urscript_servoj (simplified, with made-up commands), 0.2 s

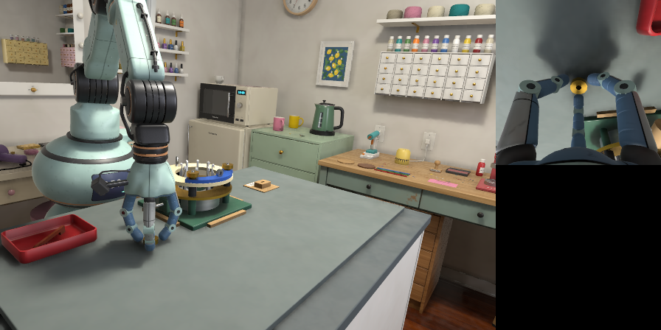R joints 20 45 84 3 46 -162, 540 -195 30, 0 0 -100, -78 63 0, 34, tips 0 -25 147, 22 12 147, -21 13 146. Torso joints 310. Base. Camera 1036 -553 334, -59 76 -25, 78 63 7
servoj([0.3422, 0.7772, 1.4719, 0.0449, 0.8048, -2.8327])
rq_move(194)
set_thumb([0.000, -0.025, 0.147])
set_index([0.022, 0.012, 0.147])
set_middle([-0.021, 0.013, 0.146])
set_torso([0.310])
set_base([0.000, 0.000, 0.0000])

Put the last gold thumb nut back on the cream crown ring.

servoj([0.3422, 0.7772, 1.4728, 0.0448, 0.8036, -2.8326])
rq_move(201)
set_thumb([0.000, -0.021, 0.147])
set_index([0.019, 0.011, 0.147])
set_middle([-0.018, 0.011, 0.146])
set_base([0.000, 0.000, 0.0001])
